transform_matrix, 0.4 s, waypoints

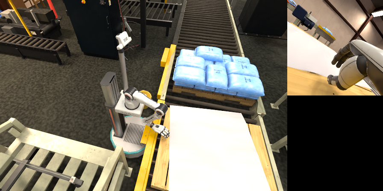R 497 -97 650, 62 -16 -77, 74 -19 64, 40, tips 21 36 176, 30 97 178, 6 97 178, -18 97 173, -39 101 155. Camera 460 -962 2328, -17 63 -76, 97 26 -1
matrix: 0.249 0.742 0.622 0.497 0.969 -0.192 -0.158 -0.097 0.002 0.642 -0.767 0.650; gripper: 0.040; thumb: 0.021 0.036 0.176; index: 0.030 0.097 0.178; middle: 0.006 0.097 0.178; ring: -0.018 0.097 0.173; little: -0.039 0.101 0.155

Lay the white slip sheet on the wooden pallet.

matrix: 0.249 0.733 0.633 0.504 0.968 -0.187 -0.165 -0.097 -0.003 0.654 -0.757 0.712; gripper: 0.049; thumb: 0.021 0.031 0.176; index: 0.030 0.102 0.178; middle: 0.006 0.102 0.178; ring: -0.018 0.102 0.173; little: -0.039 0.106 0.155
